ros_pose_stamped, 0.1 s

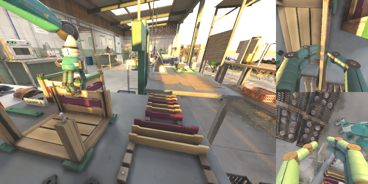R 300 -322 250, 0 1 -100, -89 46 0, 20, tips 0 -19 145, 12 18 146, -12 18 147. L 246 539 148, -9 -5 -99, 82 56 -10, 18, tips 0 18 146, 12 -17 147, -12 -17 147. Base. Head 46 24. Camera 172 66 316, 63 65 -41, 72 -70 0
right_pose: {position: {x: 0.3004, y: -0.3218, z: 0.2496}, orientation: {x: -0.519, y: 0.855, z: 0.004, w: 0.003}}
right_gripper: {position: 0.0201}
right_thumb: {thumb_x: 0.0000, thumb_y: -0.0191, thumb_z: 0.1454}
right_index: {index_x: 0.0115, index_y: 0.0181, index_z: 0.1463}
right_middle: {middle_x: -0.0115, middle_y: 0.0180, middle_z: 0.1467}
left_pose: {position: {x: 0.2460, y: 0.5386, z: 0.1476}, orientation: {x: -0.465, y: -0.884, z: 0.044, w: 0.028}}
left_gripper: {position: 0.0180}
left_thumb: {thumb_x: 0.0000, thumb_y: 0.0182, thumb_z: 0.1455}
left_index: {index_x: 0.0115, index_y: -0.0169, index_z: 0.1466}
left_middle: {middle_x: -0.0115, middle_y: -0.0169, middle_z: 0.1468}
base: {forward: 0.0000, left: 0.0000, turn_left: 0.000}
head: {pan: 0.801, tilt: 0.425}

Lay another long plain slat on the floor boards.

right_gripper: {position: 0.0202}
right_thumb: {thumb_x: 0.0000, thumb_y: -0.0191, thumb_z: 0.1455}
right_index: {index_x: 0.0115, index_y: 0.0182, index_z: 0.1462}
right_middle: {middle_x: -0.0115, middle_y: 0.0179, middle_z: 0.1462}
left_pose: {position: {x: 0.2475, y: 0.5311, z: 0.1737}, orientation: {x: -0.465, y: -0.884, z: 0.044, w: 0.027}}
left_gripper: {position: 0.0186}
left_thumb: {thumb_x: 0.0000, thumb_y: 0.0188, thumb_z: 0.1455}
left_index: {index_x: 0.0115, index_y: -0.0174, index_z: 0.1466}
left_middle: {middle_x: -0.0115, middle_y: -0.0174, middle_z: 0.1468}
